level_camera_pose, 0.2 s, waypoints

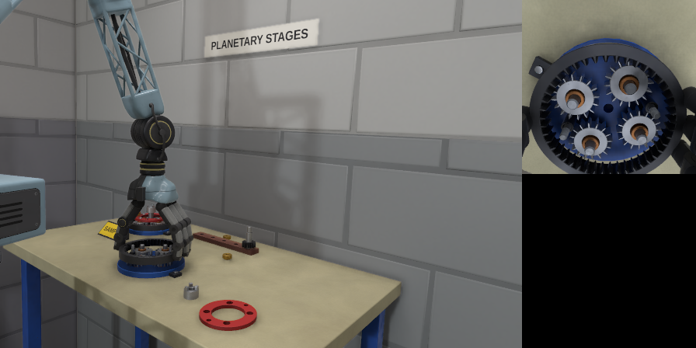R -255 293 928, 1 100 0, 98 -1 -18, 148, tips 0 -87 177, 30 78 179, 0 84 179, -30 78 179. Base. Camera 348, 1 11 99, 100 -5 0
R436573482501600500598499482148t500500500i500500500m500500500r500500500 B500500500

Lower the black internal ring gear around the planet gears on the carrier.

R436575482501600500598499481133t500533507i500481503m500481504r500483503
